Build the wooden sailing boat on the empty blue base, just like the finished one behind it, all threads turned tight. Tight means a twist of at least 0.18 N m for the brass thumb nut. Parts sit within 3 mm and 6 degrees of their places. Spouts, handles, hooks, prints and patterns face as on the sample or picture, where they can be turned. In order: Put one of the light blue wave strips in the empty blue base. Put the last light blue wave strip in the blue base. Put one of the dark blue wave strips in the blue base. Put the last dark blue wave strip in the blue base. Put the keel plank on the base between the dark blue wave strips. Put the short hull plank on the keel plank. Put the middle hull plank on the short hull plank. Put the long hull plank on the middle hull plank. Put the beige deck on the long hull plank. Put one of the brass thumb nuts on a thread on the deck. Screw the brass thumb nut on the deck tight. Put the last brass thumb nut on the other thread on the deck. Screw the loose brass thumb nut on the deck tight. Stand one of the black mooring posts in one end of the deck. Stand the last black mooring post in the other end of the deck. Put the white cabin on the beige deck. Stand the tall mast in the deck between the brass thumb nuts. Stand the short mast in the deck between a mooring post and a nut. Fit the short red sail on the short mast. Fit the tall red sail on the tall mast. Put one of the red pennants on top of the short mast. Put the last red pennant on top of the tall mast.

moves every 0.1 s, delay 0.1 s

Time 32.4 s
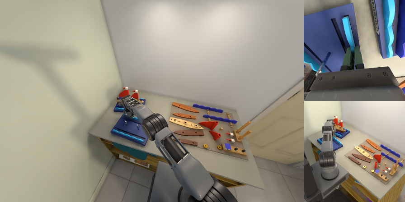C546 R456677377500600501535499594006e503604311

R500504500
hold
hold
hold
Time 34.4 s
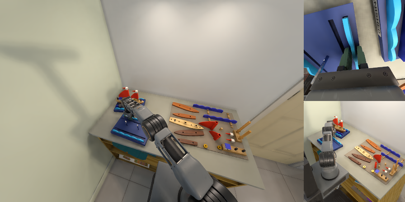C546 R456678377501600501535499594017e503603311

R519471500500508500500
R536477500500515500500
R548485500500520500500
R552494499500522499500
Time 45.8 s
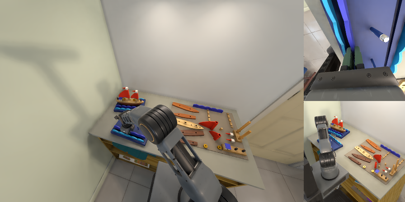C546 R456676344490599505535499594007e504571295

hold
hold
hold
R500502500
R500504500
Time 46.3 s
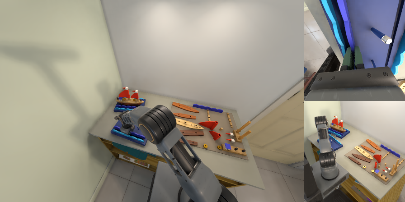C546 R456677344491599504535499594007e504571295

R500504500
hold
hold
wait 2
R501501500501500500510
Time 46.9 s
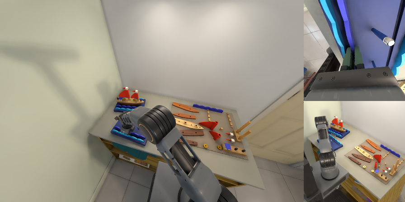C546 R456678344491599504535499594007e504572295

R501501500501500500508
hold
hold
hold
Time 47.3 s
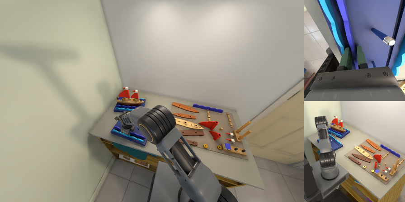C546 R456678344491599505535498594017e504572295

hold
hold
hold
R500486500500500500521
R502472501
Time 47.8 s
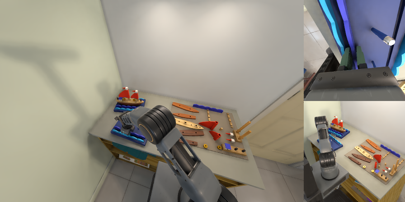C546 R456676344491599505535498594015e504571294

R509461504
R519460508501500500500
R532469513502500501500
R544482517502501501500
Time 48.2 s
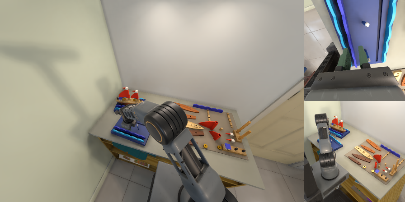C546 R462661346490599507535497594028e510563291

R549494520503501501500
R550499521504501500500
R551501520504501500500
R551501520503502500500
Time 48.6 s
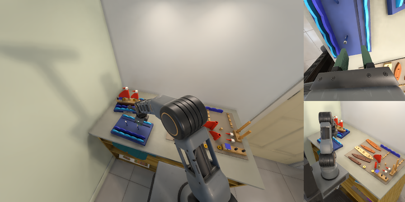C546 R486659356489599512536493593036e524556292

R551500520503502500500
R551501520504502499500
R551501521504502499500
R551501521504502498500
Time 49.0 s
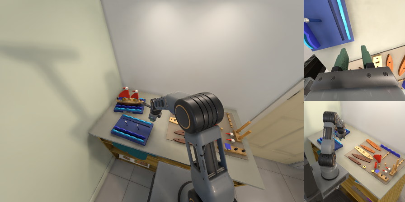C546 R506659364489598517539488591036e531555294

R551501521504502498500
R551500520504502498500
R551500520504502498500
R551501520504502497500
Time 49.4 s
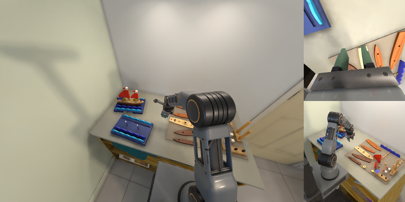C546 R531659374493597523541482589036e542556298

R551501521504501497500
R551501520504501497500
R551501520503501497500
R551501521503500496500
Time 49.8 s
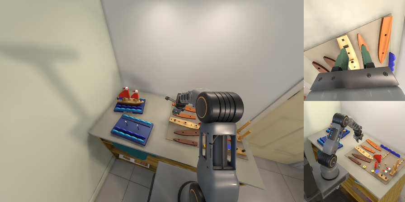C546 R553660382497596529542475588036e551559302

R551501521503500496500
R551500520503500496500
R551500520503499496500
R551501520503499496500
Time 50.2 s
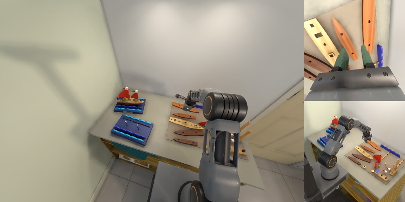C546 R576660391502595533539469587036e561565307

R551501520503498495500
R551501521503498495500
R551501521502498495500
R551501520502498495500
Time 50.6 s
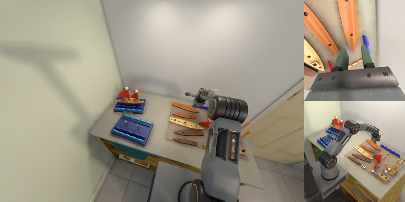C546 R596660399507593536535464587036e568572310

R550504520502497495500
R546509518502497495500
R531519513502498496500
R515524506
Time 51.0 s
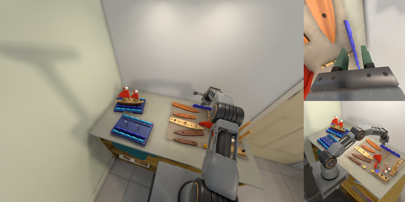C546 R617665407512592538528460587036e578590315

R505517502
R501506501
hold
hold
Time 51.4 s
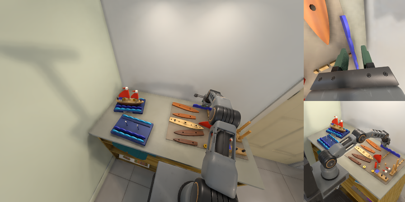C546 R619669408512591539528459587036e580594316

hold
hold
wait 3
R501511503
R502523505
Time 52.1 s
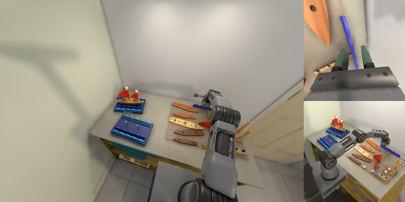C546 R619671409512591539528459587036e580595317

R501529504
R500525501
R500515500
hold
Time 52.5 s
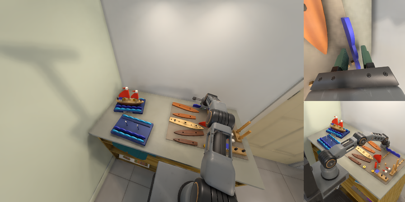C546 R619681409512591539528459587036e580603318

hold
R500500499500500500464
hold
R500500500
hold
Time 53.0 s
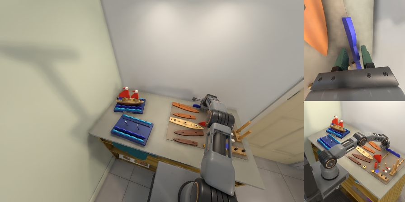C546 R619681409512591539528459587036e580604318

hold
hold
hold
R500500500
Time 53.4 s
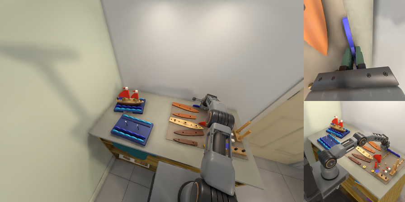C546 R619681409512591539528459587008e580604319

hold
hold
R500487500
R496474499
R482470496499501501500
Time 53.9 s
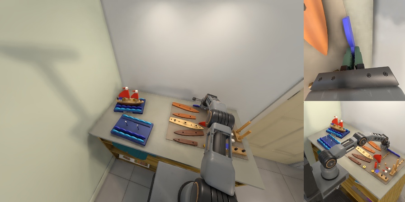C546 R619677409512591539528459587007e580599318

R466475492498501503500
R454484490497501504500
R449492488497501505500
R447496488497501505500
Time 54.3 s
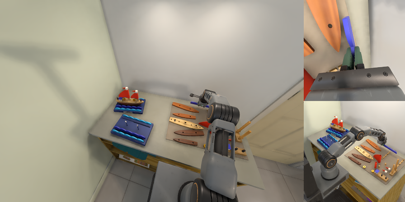C546 R603668406509593536531463587007e572584316

R447496488497501504500
R447496488496501504500
R447497488496501504500
R447497488496500504500
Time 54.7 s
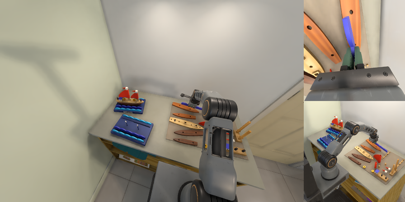C546 R580667401504595532535469588007e561575314

R447496487496500503500
R448496487496500503500
R448496488496499503500
R448497488496499503500
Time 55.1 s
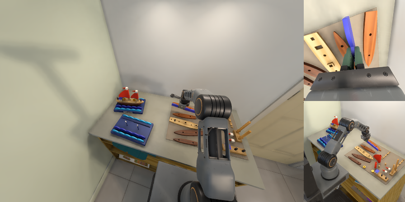C546 R557665395499596526536476590007e551570311

R448497488496499502500
R448496488496499502500
R447496488495499502500
R448496488495499501500
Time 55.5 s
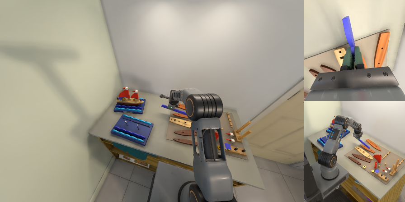C546 R534664390496598521536482592007e541568310

R448496488496499501500
R448496487496499501500
R448496488496499500500
R449497488496499500500
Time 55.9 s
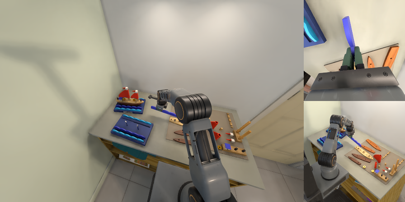C546 R514662385495599515535488593007e533568308

R449497488496499500500
R449496488496499500500
R448496488496500499500
R448496488496500499500
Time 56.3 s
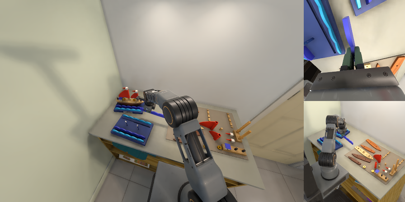C546 R488661379496600508534494594007e520573307

R449497488497500499500
R449499488497500499500
R450503489497500498500
R458515491497500498500
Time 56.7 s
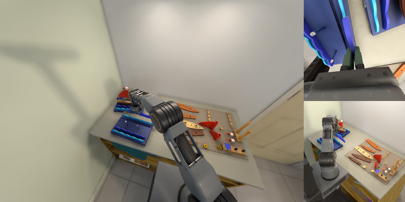C546 R469660374498600504534497594007e511579306

R469527492498501499500
R482532496
R492530498
R499519499
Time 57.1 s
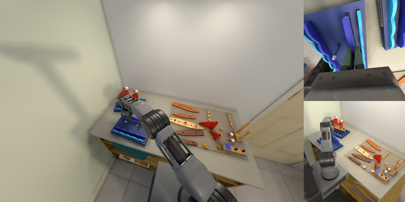C546 R454671371500600500535500594007e502594308

R500506500
hold
hold
hold
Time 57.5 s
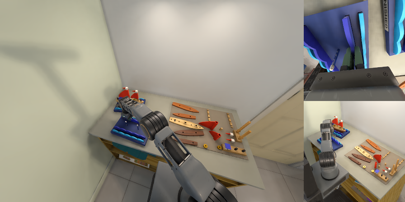C546 R454674371500600501535500594007e502595308

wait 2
R501502500
R500505500
R500506500
R500505500
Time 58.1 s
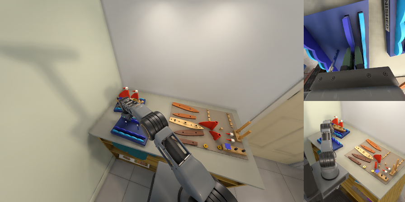C546 R454676371500600501535500594007e502596308

R500503500
hold
hold
hold
R501502500
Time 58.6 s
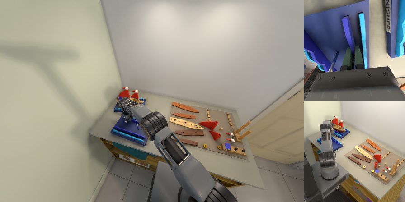C546 R454677371500600501535500594007e502597308

R501504500
hold
R500501500
hold
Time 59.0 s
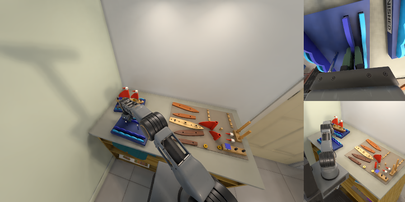C546 R454678371500600501535500594007e502597308

hold
R500501500500500499511
hold
hold
hold
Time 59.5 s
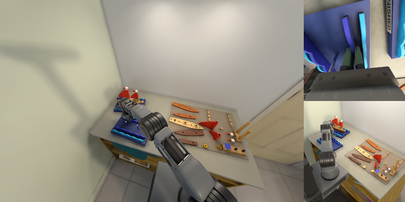C546 R454678371500600501535499594017e502598308

hold
hold
hold
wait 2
R500487500500500501528
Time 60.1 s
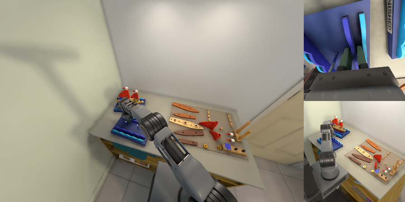C546 R454678371500600501535499594018e502598308

R502473499500501501500
R509462497500506500500
R517460493500512499500
R530468488500521500500
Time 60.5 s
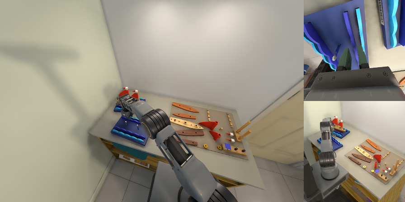C546 R457664370500600501543499590029e505585305

R543481483500529500500
R549492481500534500500
R550498480499535500500
R550501480499536500500
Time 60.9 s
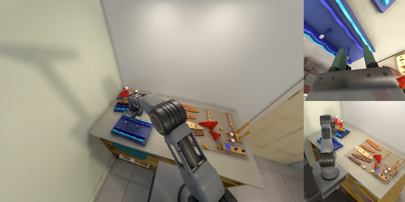C546 R477659362500600501580500560046e516566299

R550502480500537500500
R550502480500537500500
R550501480499538500500
R550501481499538500500
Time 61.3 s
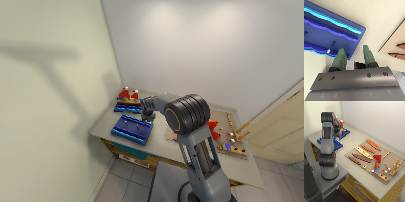C546 R499660353500600501600500508046e527556294

R550501481500539500500
R550501480500540499500
R550501480499540499500
R549502481499541500500
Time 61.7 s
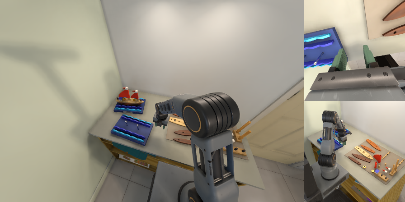C546 R521660345500600501587500450046e537549288

R549502481500542500500
R549501480500543500500
R549501480500544500500
R549504481499544499500
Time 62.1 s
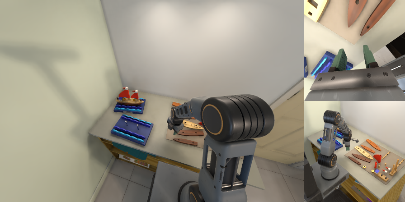C546 R542661336499600501539501408046e546545282

R546509482499542499500
R538519486500535500500
R529529489500527500500
R517534494499516499500
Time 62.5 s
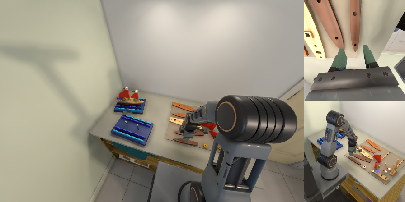C546 R559669329499600500486500401046e553547285

R507531497500507499500
R502518499
R501506500
hold
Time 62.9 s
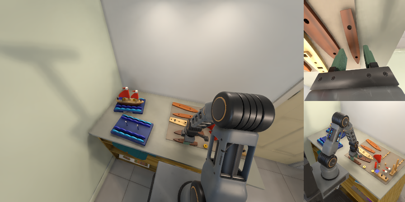C546 R561678329500600500479500402046e555552292

hold
hold
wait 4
R499507500
R499515500
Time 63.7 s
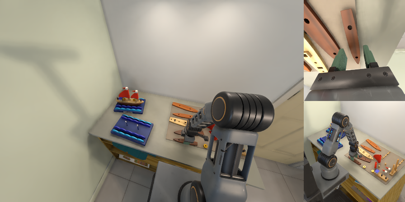C546 R561678329500600501480501402046e555552292

R499518501
R500515500
R500509500
R500503500
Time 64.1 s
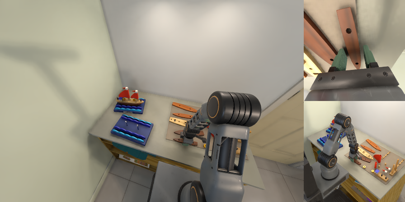C546 R561685329500600500480500402046e556556298

hold
R500500499500500500460
R500500500500500500460
R500500500500500500460
hold
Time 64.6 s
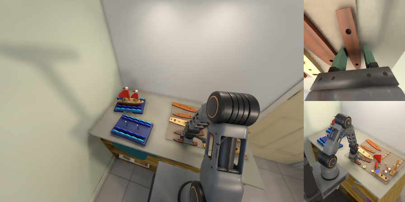C546 R561685329500600501480501402037e556556298

R500500500500500500463
hold
hold
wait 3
R497485501500497500500
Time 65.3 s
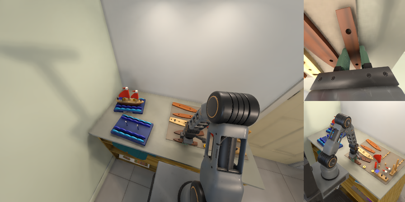C546 R561685329500600501480501402028e556556298

R491471502500491500500
R477471505500477500500
R464479510499464500500
R457485513499458500500
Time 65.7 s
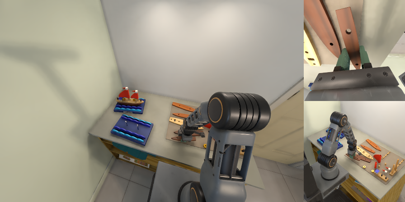C546 R551674331500600500512500401028e550550290

R456488512500457500500
R455489512500456501500
R454489512500456501500
R453489513500456500500
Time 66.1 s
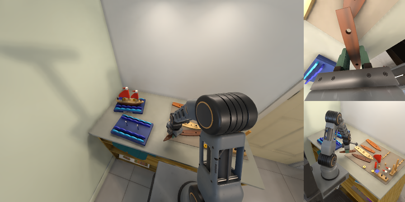C546 R532669336500600500570500429028e540549289

R453489513500456500500
R452489513500456501500
R451489513500457501500
R450489513500457500500
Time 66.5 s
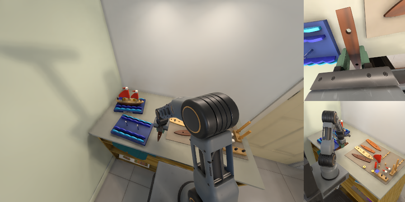C546 R511664342500600500599500487028e532551289

R450489514500457500500
R451488514500458501500
R451488513500459501500
R450488513500459500500
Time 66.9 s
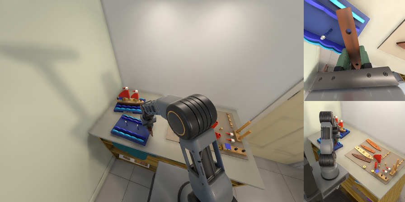C546 R489659348500600500587500549028e522556291

R450489513500460500500
R450492513500461500500
R454497512500464501500
R468510509500475501500
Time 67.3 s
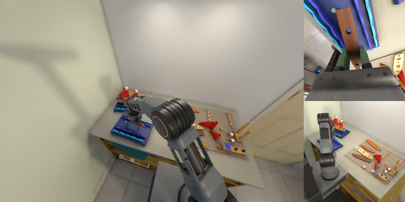C546 R467655353501600500545500589028e512564294

R484520505500487500500
R495516502500495500500
R500506500
hold
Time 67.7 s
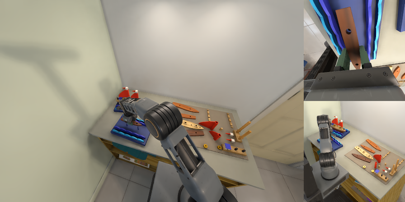C546 R463661354501600500534500594028e509569297

hold
hold
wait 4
R500503500
R500507500
